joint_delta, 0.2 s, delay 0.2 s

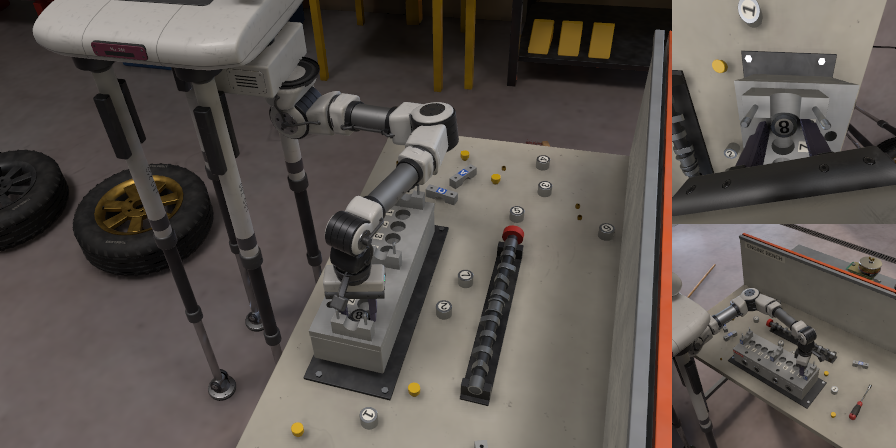R joints 6 98 87 99 82 92 149, 526 -429 948, 0 1 -100, -96 -27 0, 44. Torso joints 621. Base. Camera 891 -1220 1997, -32 66 -68, 93 34 -11

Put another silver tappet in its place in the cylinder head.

R502521477490477521503500 B500500500
